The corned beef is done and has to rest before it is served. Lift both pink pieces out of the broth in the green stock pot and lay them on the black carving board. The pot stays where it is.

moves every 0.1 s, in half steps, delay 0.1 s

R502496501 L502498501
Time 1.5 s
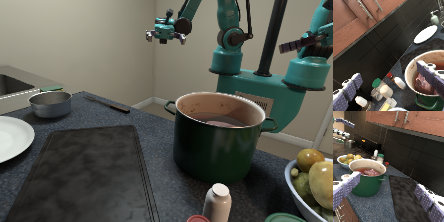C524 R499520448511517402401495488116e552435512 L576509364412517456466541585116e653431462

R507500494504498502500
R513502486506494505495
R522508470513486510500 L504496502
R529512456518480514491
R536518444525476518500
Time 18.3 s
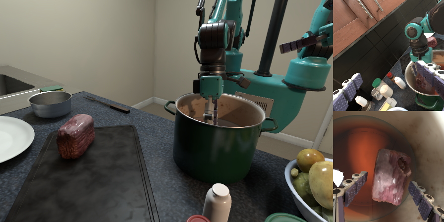C524 R532574363506597476467479408094e557454457 L576509364412517456466541585116e653431462

R507548499
R507542499
R504526500
hold
hold
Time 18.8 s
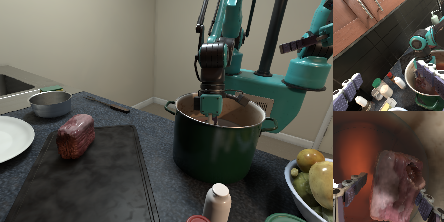C524 R533585362506597476467479408094e556460451 L576509364412517456466541585116e653431462

R499496502500500500460
R499496502500500500460
R499498502500500500460
hold
hold
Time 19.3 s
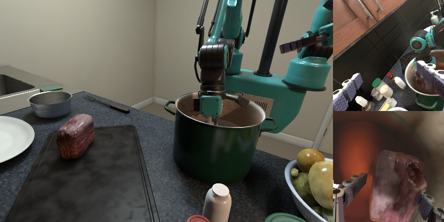C524 R533585362506597476467480408094e556460451 L576509364412517456466541585116e653431462

hold
hold
R501496503500500500460
hold
hold
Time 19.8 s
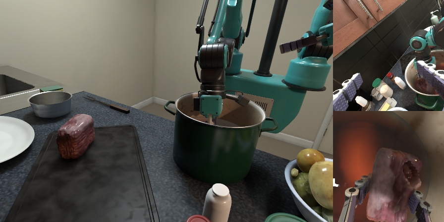C524 R533585363506597476467480408063e556460451 L576509364412517456466541585116e653431462

hold
hold
hold
hold
hold
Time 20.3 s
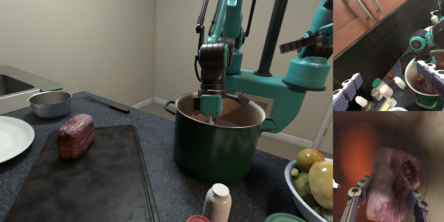C524 R533584363506597477467480408059e556460451 L576509364412517456466541585116e653431462

R500486500
R500470500503500499500
R503452503503500497500
R504436511506500496500
R507420519508500497500
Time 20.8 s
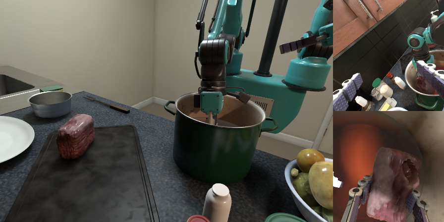C524 R533581362507597478467481408058e557458453 L576509364412517456466541585116e653431462

R509408524510500498500
R508394526511500496500
R507386523511500496500
R507380519511500494500
R506380516511500496500
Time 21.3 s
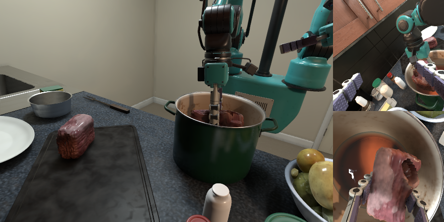C524 R534560366510599486466490406057e560448463 L576509364412517456466541585116e653431462

R505382513511500496500
R503390512511500496500
R504408511509500495500
R502430510508500497500
R501456507
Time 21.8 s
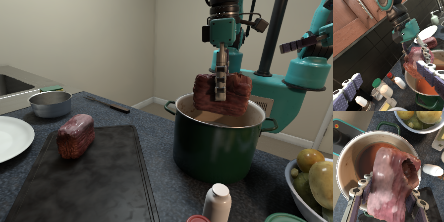C524 R535539369512599494466498406057e562445468 L576509364412517456466541585116e653431462

hold
hold
hold
hold
hold
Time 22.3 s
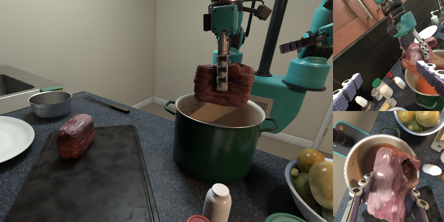C524 R535535369513599496466500406057e563444469 L576509364412517456466541585116e653431462

hold
hold
hold
R488492503497506501500
R471490500495512502500
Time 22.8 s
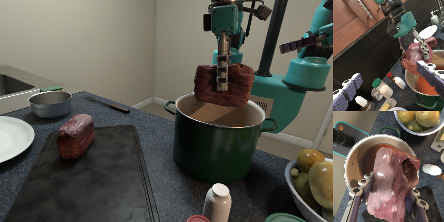C524 R535535369513599496466500406057e562444469 L576509364412517456466541585116e653431462

R447490500491522505500
R428488499489530506500
R413488498486536507500
R407486498483540508500
R404486499483542508500
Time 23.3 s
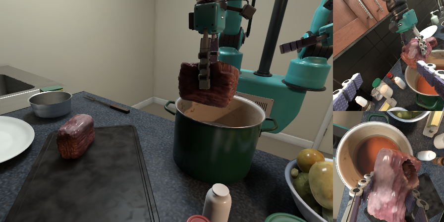C524 R524534368509599488451494413057e560444470 L576509364412517456466541585116e653431462

R404488499483542508500
R407492498485540509500
R408498496484540511500
R410510495485542509500
R412522496489542504500
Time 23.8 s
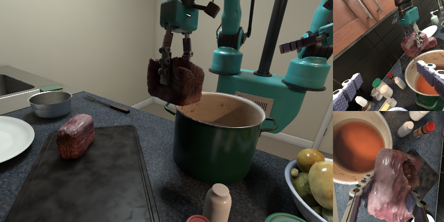C524 R503534367498597475428481433057e555444472 L576509364412517456466541585116e653431462

R410542495497540497500
R408562494505536489500
R413580494511534485500
R420592493511532485500
R426596493511532485500
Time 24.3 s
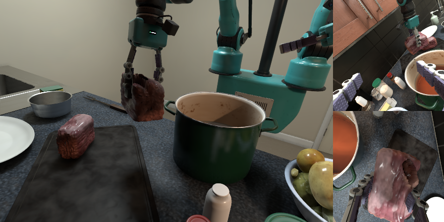C524 R483546365494597476411484458057e545454464 L576509364412517456466541585116e653431462

R430596495509532484500
R438588496509530484500
R449580497508526486500
R463564499506520492500
R478552499
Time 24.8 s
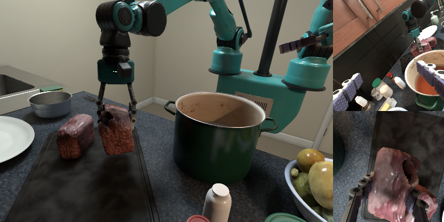C524 R468568363501599485402498479057e531475453 L576509364412517456466541585116e653431463

R488542501
R495538502500502500500
R497536503
R499532502
R501520503
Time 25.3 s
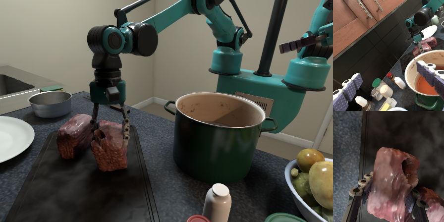C524 R464581362502599486401500484057e527485450 L576509364412517456466541585116e653431462

hold
hold
hold
hold
R502502501500500500536
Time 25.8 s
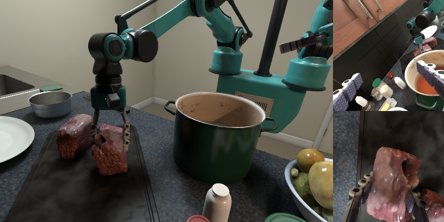C524 R464583362502599486401500484057e527486449 L576509364412517456466541585116e653431462

hold
hold
hold
hold
hold
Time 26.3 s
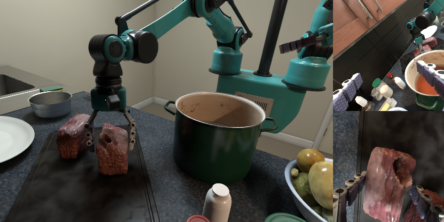C524 R464583362502599486401500484093e527486449 L576509364412517456466541585116e653431462

R500484504
R500466509
R500442515
R499416522
R500402533497500501500
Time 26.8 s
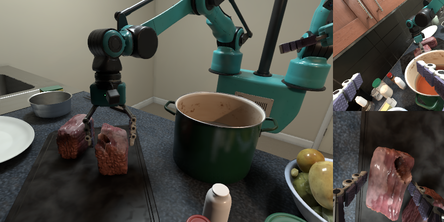C524 R464579363502599486401500484094e527483450 L576509364412517456466541585116e653431462

R506402544492500507500
R515416559485502515500
R524432574474504523500
R531442586468506527500
R535446593465506530500
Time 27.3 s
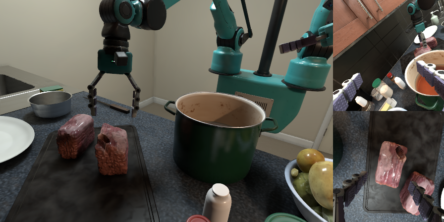C524 R466561373494597478402491485094e534462462 L576509364412517456466541585116e653431462

R536448591466504531500
R535452588467504529500
R531458577471504526500
R525466562478504521500
R516476542485502513500
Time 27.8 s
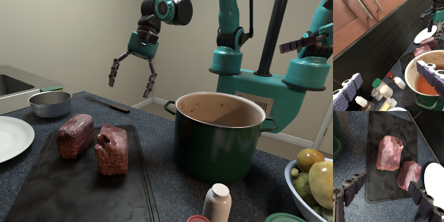C524 R473550392473585455406467494094e550441483 L576509364412517456466541585116e653431462

hold
hold
hold
hold
hold
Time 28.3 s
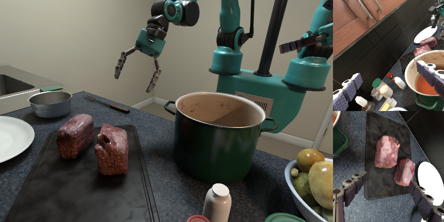C524 R474548397467580450408461498094e554438488 L576509364412517456466541585116e653431462

hold
hold
R504496502
hold
hold
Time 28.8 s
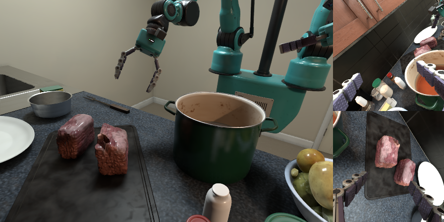C524 R475548397468580450408461497094e554438488 L576509364412517456466541585116e653431462

R502496501
hold
hold
hold
hold
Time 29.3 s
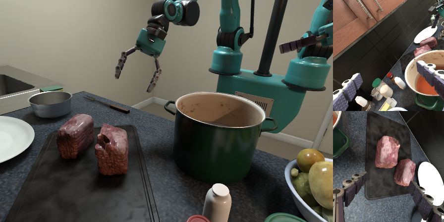C524 R475548397468580450408461497094e554438488 L576509364412517456466541585116e653431462

hold
hold
hold
hold
hold
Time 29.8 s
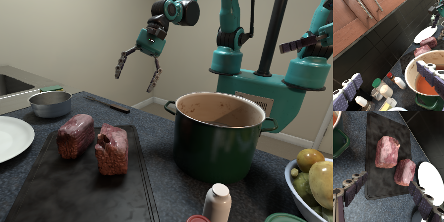C524 R475548397468580450408461497094e554438488 L576509364412517456466541585116e653431462

hold
hold
hold
hold
hold
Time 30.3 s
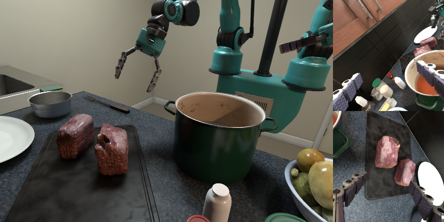C524 R475548397468580450408461497094e554438488 L576509364412517456466541585116e653431462

done
